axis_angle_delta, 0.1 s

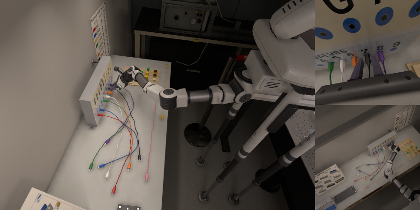R 970 -203 872, 71 1 -71, 0 -100 -1, 25. Base. Camera 646 717 1760, 0 -67 -74, -99 -9 9

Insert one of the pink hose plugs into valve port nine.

position: -1.8 0.0 1.8; rotation: -0.01 0.00 -1.00 1.8
base: 0.0 0.0 0.0
